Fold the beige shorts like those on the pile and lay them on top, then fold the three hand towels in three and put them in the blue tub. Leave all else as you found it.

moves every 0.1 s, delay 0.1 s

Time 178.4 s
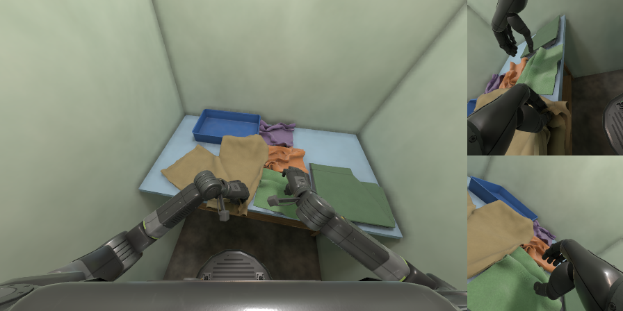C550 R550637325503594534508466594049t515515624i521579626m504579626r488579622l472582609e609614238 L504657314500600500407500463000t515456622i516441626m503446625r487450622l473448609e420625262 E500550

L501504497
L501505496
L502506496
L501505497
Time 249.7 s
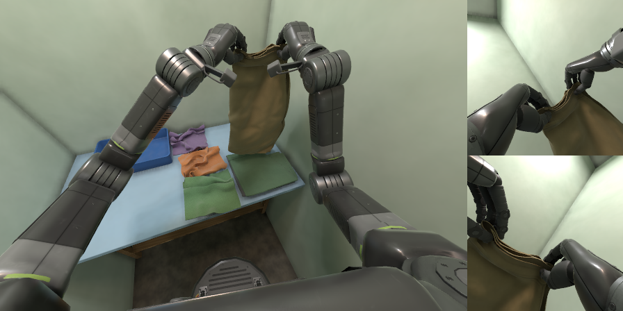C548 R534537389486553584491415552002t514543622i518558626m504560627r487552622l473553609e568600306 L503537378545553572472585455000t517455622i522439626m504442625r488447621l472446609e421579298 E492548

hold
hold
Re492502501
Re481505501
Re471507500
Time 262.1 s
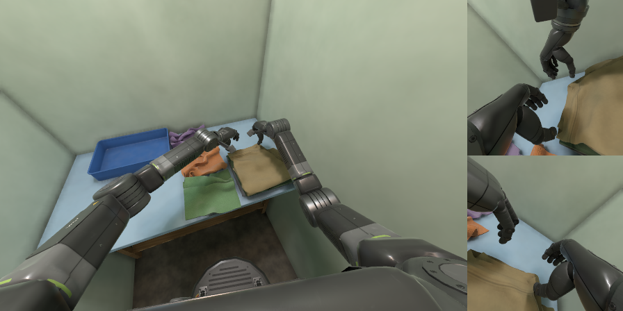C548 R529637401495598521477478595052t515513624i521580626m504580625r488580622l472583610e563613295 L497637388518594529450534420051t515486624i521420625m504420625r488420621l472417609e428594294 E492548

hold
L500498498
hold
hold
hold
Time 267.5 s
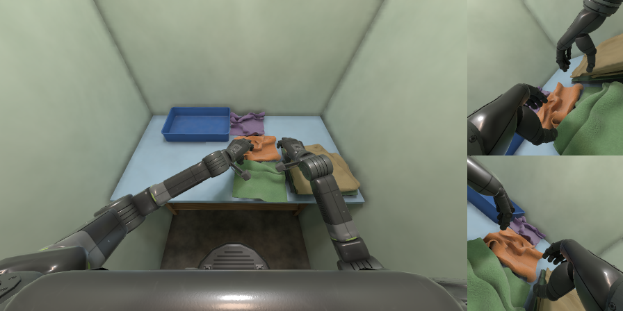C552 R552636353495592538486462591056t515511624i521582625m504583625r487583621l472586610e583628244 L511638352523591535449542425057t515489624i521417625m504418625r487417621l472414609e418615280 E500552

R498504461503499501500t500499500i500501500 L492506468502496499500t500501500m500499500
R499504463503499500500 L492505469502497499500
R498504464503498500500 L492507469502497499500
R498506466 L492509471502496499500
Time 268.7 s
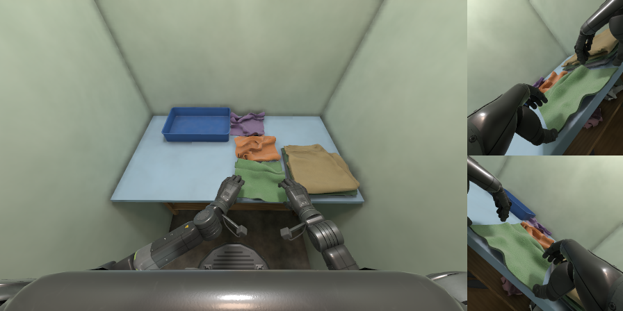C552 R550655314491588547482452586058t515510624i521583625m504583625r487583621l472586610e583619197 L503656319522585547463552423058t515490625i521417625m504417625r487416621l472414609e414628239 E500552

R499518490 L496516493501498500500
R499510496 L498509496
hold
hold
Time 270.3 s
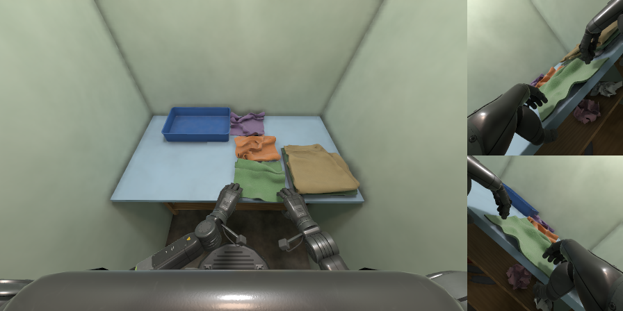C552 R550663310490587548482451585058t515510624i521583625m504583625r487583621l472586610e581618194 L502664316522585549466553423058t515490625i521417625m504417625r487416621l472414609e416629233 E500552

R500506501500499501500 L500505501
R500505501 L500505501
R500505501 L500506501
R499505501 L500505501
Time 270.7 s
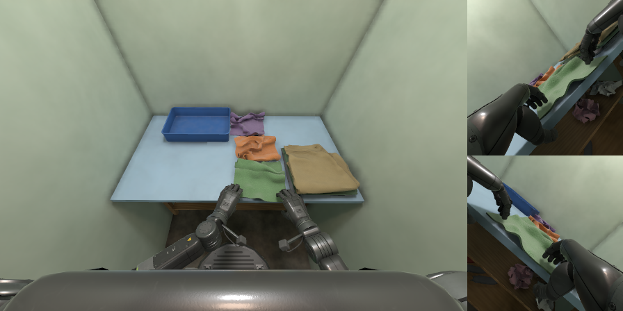C552 R550665310489587547481451585058t515510624i521583625m504583625r487583621l472586610e582618194 L502666316522585549466553423058t515490625i521417625m504417625r487416621l472414609e416629232 E500552

R499505501 L499505501
R499505501 L499505500
R500505501 L499506500499499500500
R500504500 L500504501
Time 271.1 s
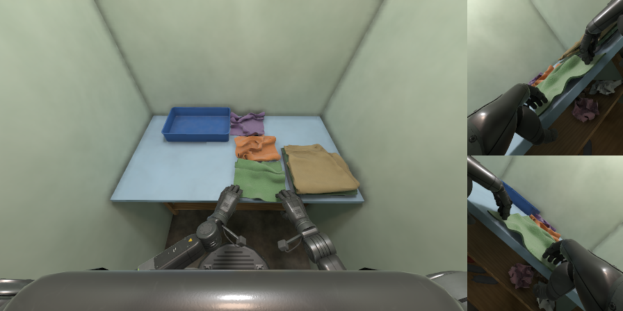C552 R550667310489587548481451585058t515510624i521583625m504583625r487583621l472586610e581618195 L502668316522585549466553423058t515490625i521417625m504416625r487416621l472414609e417630232 E500552

R500500501 L500500501500500500500
R500499501 Lm501501500
hold
Ri499499500m501500500
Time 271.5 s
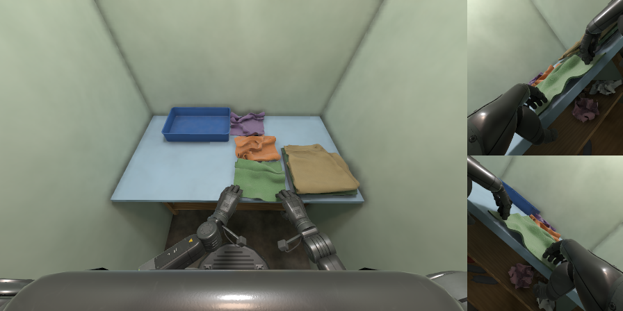C552 R550667310489587548481451585058t515510624i521584625m504583625r487583621l472586610e581619195 L502668316522584549466554423059t515490625i521416625m504416625r487416621l472414609e418630231 E500552

Lm500501500
hold
Lm500502500
Rt500501500i500499500m500499500r500499500 Lt500499500i500502500r500501500l500501500
Rt501502500r500495500l500495500 L499499500499500500500t500498500i500501500m500501500r500505500l500505500
R499499501t501508500i500496500m500498500 L499499499t500492500i500504500m500502500l500505500
R499499502t500503500i500497500m500497500r500497500l500499500 L499499498t500497500m500503500r500503500l500502500
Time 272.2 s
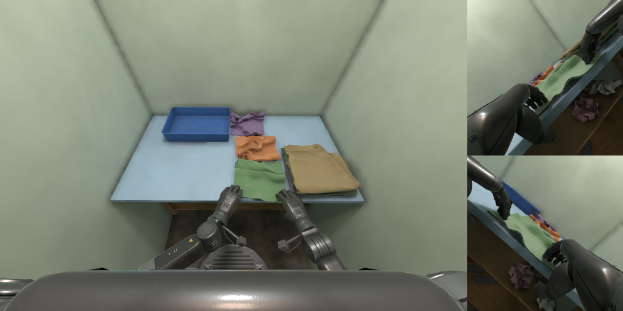C552 R550667310489587548481451585058t515511624i521583625m504584625r488582622l472585610e581618195 L502668316522585549466553423058t515489625i521417625m504416625r487418621l472416609e417630231 E500552

R500499502t500504500i500495500m500495500r500498500l500498500 L500499498t500496500i500505500m500505500r500502500l500502500
R500499502t500503500i501495500m500495500r500497500l500497500 L499498498t500497500i500505500m500505500r500503500l500503500
R500499502499501499500t500504500i500495500m500495500r500496500l500497500 L499498498t500496500i500505500m500505500r500504500l500505500
R499499502t500504500i500495500m500495500r500495500l500497500 L499499498t500496500i500505500m500505500r500505500l500505500
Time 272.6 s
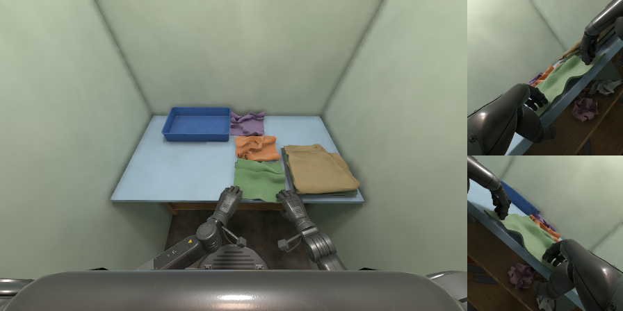C552 R550667310489587548481451585049t515516624i521579626m504580625r488578622l472580610e581619195 L502667315522585548466553422049t515484625i521421625m504420625r487422621l472420609e417629231 E500552

R499499502t500504500i500495500m500495500r500496500l500496500 L500499498t500496500i500505500m500505500r500505500l500504500
R500499501t500504500i500495500m500495500r500495500 L500499498t500496500i500505500m500505500r500505500l500504500
R500499501t500504500i500494500m500495500r500496500l500497500 L500498498t500496500i500505500m500505500r500504500l500504500
R500499501t500504500i500494500m500495500r500495500l500496500 L500499498t499496500i500506500m500505500r500504500l500504500
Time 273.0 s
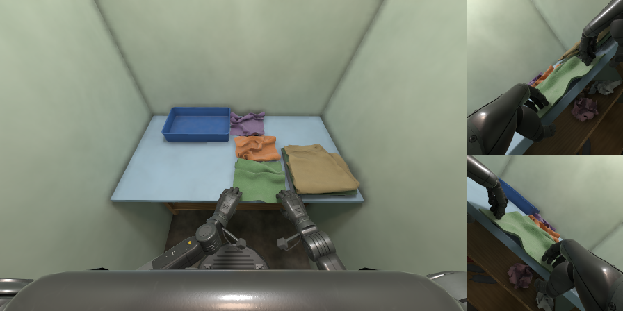C552 R550666311490588547482452586040t515521624i521575626m504576625r488573622l472576610e580619195 L502667314522585548466553422039t516479625i521425626m504425626r488428621l472425609e417629230 E500552

R500499501t500504500i500494500m500495500r500496500l500496500 L500499498t499496500i500506500m500506500r500504500l500504500
R500499501t500504500i500493500m500494500r500496500l500496500 L500499498t500495500i500506500m500506500r500504500l500505500
R500499500t500504500i500493500m500494500r500496500l501495500 L499499499t500495500i500506500m500506500r500504500l500505500
Rt499504500i500493500m499494500r500495500l501495500 L499499499499500501500t500495500i500507500m500506500r500505500l500505500
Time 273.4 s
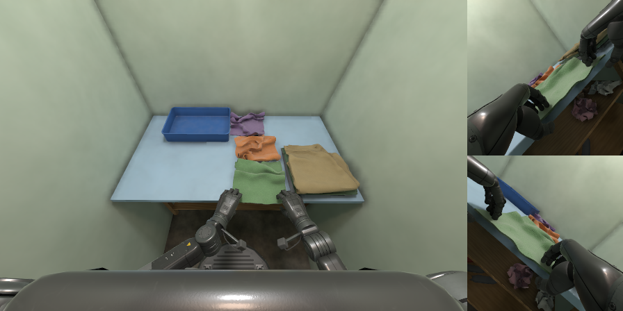C552 R550666311490588547482452586030t516525624i521570626m505571626r488567622l472572610e580619195 L502666313522585548466553422030t515475625i521431626m504430626r488433622l472431609e416629229 E500552

R500500500t499504500i500493499m500494499r500496500l500494500 L499499499t500495499i500507499m500507499r500505500l500504500
R500500500t500504500i500493499m500494499r500495500l500494500 L499499499t500495500i500507499m500507499r500505500l500504500
R500500500t500504500i500493499m500494499r500496500l500494500 L499500498t500499499i500504499m500502499r500504500l500504500
R500500500t500505500i500493500m500494500r500495500l500494500 L500500498t501491497i500507498m500503498r500504500l500504500
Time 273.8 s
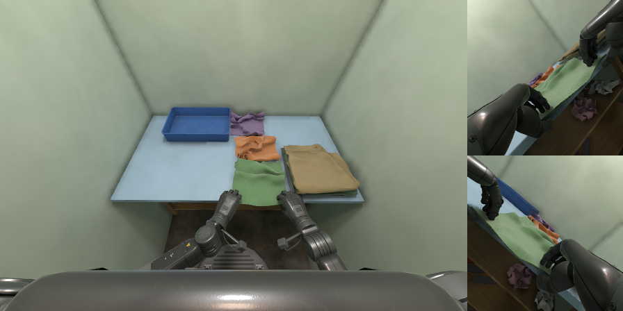C552 R550665311490587547482451586020t515530625i521563626m504565626r488562622l472565610e580619195 L502665312521585548466552422018t515469624i521436626m504436626r488438622l472436609e416629229 E500552

R500500500t500505500m500495500r500496500 L500499499t502478492i499513496m500507497r500504500l500504500
R500500500t500505500i500493499m500495500r500495500l500494500 L500499500t504469486i499519493m500510496
R500500500t500505500i500491499m500494500r500495500l500494500 L499499499t503476489i499515494
R500500500t500505500m500494500r500495500l500494499 Li500515494m500506498r500501500l500501500
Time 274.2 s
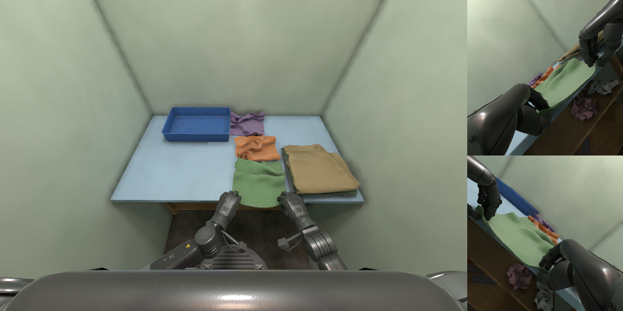C552 R550665311490587548482451585009t515535625i521558626m504560626r488557622l472559610e581619195 L502665311521585548466552422001t516458621i520442624m504441623r488443622l472441609e416629228 E500552

Rt500505500i500493499m500494499r500495500l500493499 Lt503479489i500516494r500501500l500502500
Rt500506500i500492498m500493499r500495500 Lt503479489m501506498r500502500
Rt500508499m500495499r500495500 Lt502478489i498517493m501506498r500502500l500502500
Rt500509497i499494498m500496498 Li498517493r500502500l500502500
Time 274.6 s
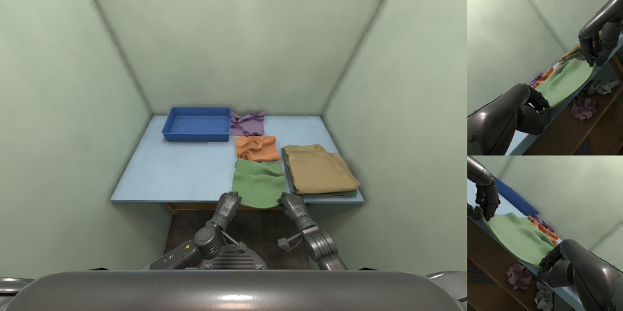C552 R550664311490587547482451586003t515538626i522554626m504556626r487550622l472550609e581618195 L502665311521585548466552422000t517457621i522442625m504443623r488445622l472443609e416629228 E500552

Rt502523491i498486495m501492496 L500500501t502477489i498518493m500506498
Rt504535483i497480491m501489494 Lr500501500
Rt504538481m501488494 Lt502477488m500507498r500501500l500501500
Lt502476488i499519493r500502500l500502500
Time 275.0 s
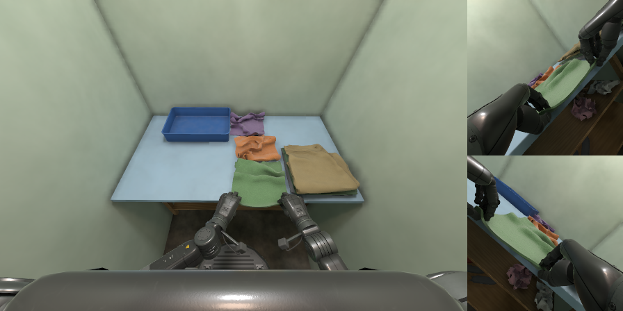C552 R550664311490587548482451585000t515539625i522551626m504555626r488547622l472549609e581618195 L502665311521585548466552422000t517456622i521442625m504443624r488446622l472445609e416629228 E500552

Li499520492m500507497
Lm500508497r500502500
Ri498478490 Lt502475487l500501500
Li493518493m501508497r500502500l500501500
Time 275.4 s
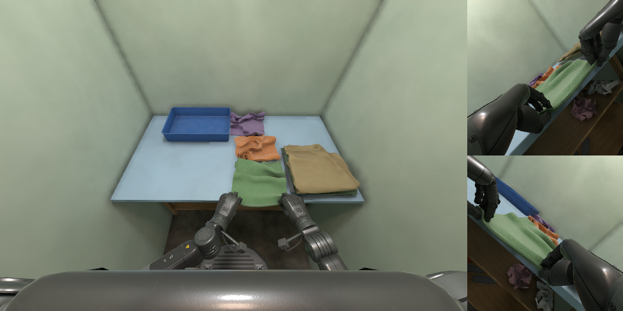C552 R550664311490588547482452586000t515540625i521552626m504553625r488547622l472549609e581618195 L502664311521585548466552422000t517455621i527444625m504444624r487448622l472446609e416629228 E500552

hold
Ll500501500
Lt505477488i497520491m501509496l500501500
R501500502 L498501502r500501500
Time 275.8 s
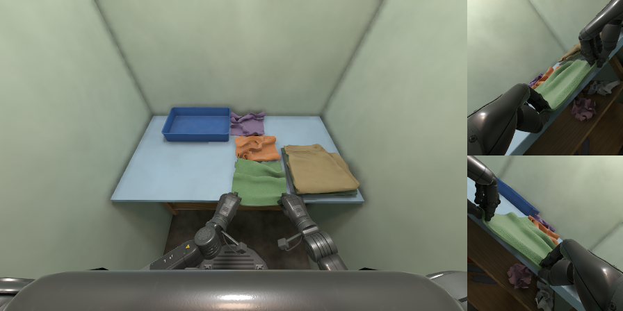C552 R550664310490588547482452586000t515540625i522552626m504553625r488547622l472549609e581618195 L502664311521585548466553422000t514454621i521444626m504444625r487449622l472447609e416629228 E500552

R501497503 L499498503l500501500
R501494503 L499494503500500500500t503477488i491517493r500502500
R501489505 L499489504i490516493
R500485505 L498485505i493518492
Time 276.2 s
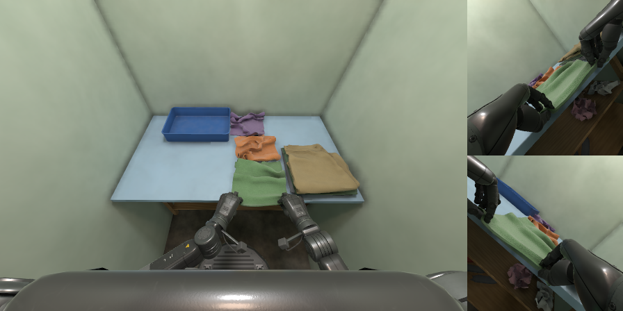C552 R550663311490588547482452586000t516541625i522552626m504553625r488547622l472549609e581618195 L502663311521585548466552422000t516452621i527446625m504445625r487450622l472448609e416629229 E500552

R501483506 L498483506t506478488i499521491l500501500
R501483505 L498483505
R501484505 L498485505
R500486504 L499486504t505477487m501509496
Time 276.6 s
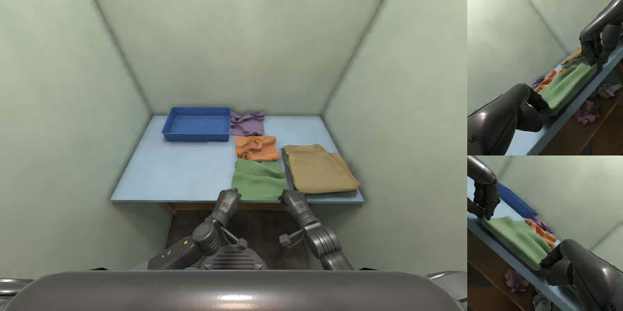C552 R550658312490588547482452586000t516541625i522552626m504552624r488547622l472549609e582618195 L502658312521585548466553422000t514452621i522445626m503445625r487451622l472449609e415629231 E500552

R500489504 L499489504
R500492503 L499493503e497499505
L499496502e497499504
R500498502
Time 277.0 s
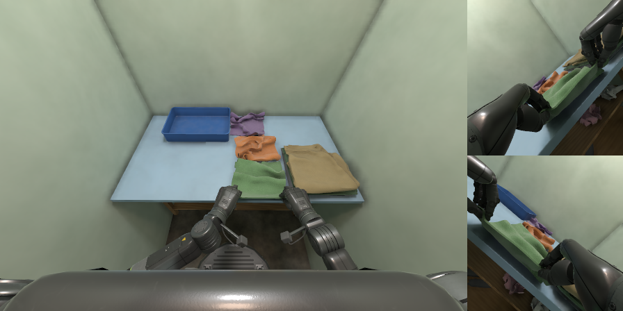C552 R550654313490588547482452586000t516541625i522552626m504552624r488547622l472549609e583619196 L502653314521585548466552422000t515453621i523445626m503445625r487451622l472450609e414628233 E500552

hold
hold
R500498501500499500500 L499499502
R500492504501499501500 L499493504501500499500
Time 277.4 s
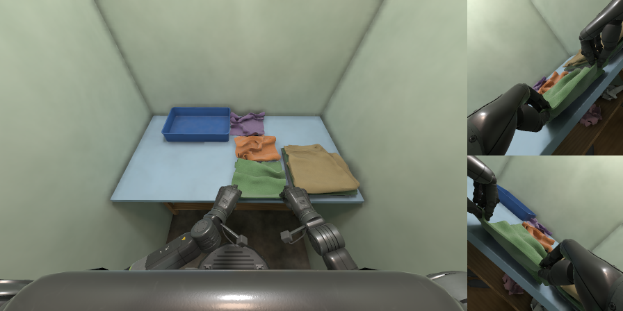C552 R550653313490588547482452586000t516541625i522552626m504552624r488547622l472549609e583619196 L502653314521585548466552422000t515453621i523445626m503445625r487451622l472450609e414628233 E500552

R500484508502499501500 L500484508501499499500
R501473513503499501500 L500473512502499499500
R500465516504498501500 L500466516502498500500
R500461518505498501500 L499462518502498499500e503500522
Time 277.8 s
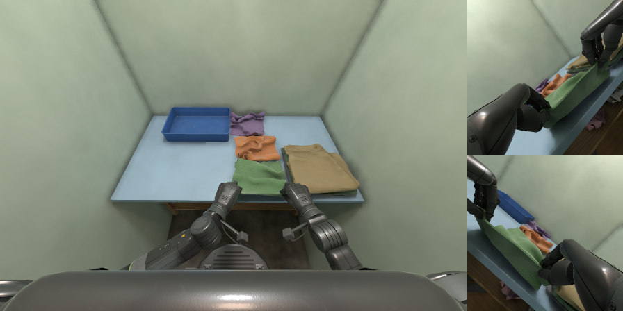C552 R550648316488586549481450584000t516541625i522552626m504552624r488547622l472549609e586619199 L502647316522584550467554423000t515453621i523445626m503445625r487451622l472450609e414628236 E500552

R499461518505498501500 L500461519502498499500e503499524
R499461518505499501500 L499461519503499499500e504498525
R499461519505499501500 L499461519503499499500e505498524
R499462519505499501500 L499462519503500499500e505498525
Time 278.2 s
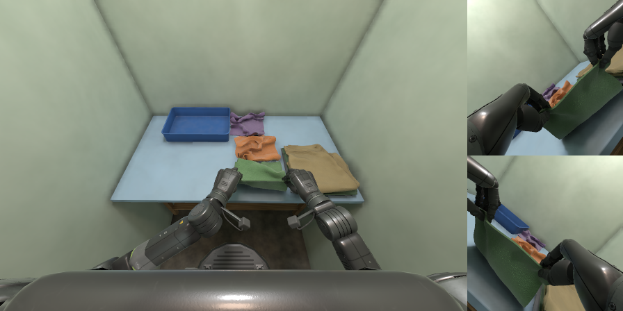C552 R549632323486583554480444580000t516541625i522552626m504552624r488547622l472549609e590620206 L502632323522582553469557424000t515453621i523445626m503445625r487451622l472450609e416628245 E500552

R499461520505499501500 L499461520504500498500e506496527
R499462520504500501500 L498462520504500498500
R498462521504500501500 L497462520504500498500
R497461521505500501500 L497462521504500499500
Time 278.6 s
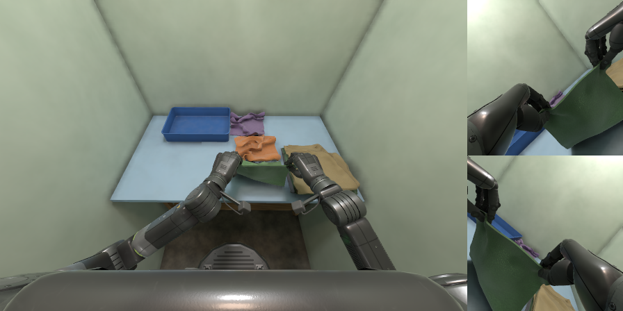C552 R549617330484579559480439577000t516541625i522552626m504552625r488547622l472549609e593622218 L502617330523579557471561427000t515453621i523445626m503445625r487451622l472450609e418627255 E500552

R497462521505500502500 L497463521504500498500
R497462521505500502500 L496463522505500498500
R496462522505500501500 L495462521505500498500e501487528
R495463522505500501500 L494462521505500498500e500486529
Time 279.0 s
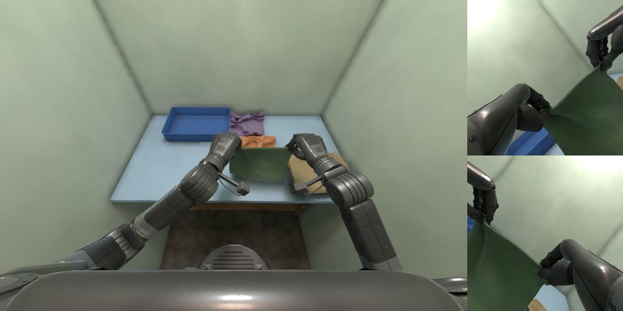C552 R548602338483575564481434573000t516541625i522552626m504552625r488547622l472549609e594624232 L501602339525575561472566430000t515453621i523445626m503445625r487451622l472450609e420624265 E500552

R495463521505500501500 L494463521505500498500e501485527
R495464520504500501500 L494464521505500498500e501486525
R494464519504500501500 L493464519504500498500
R491464519505500502500 L490464519504500498500
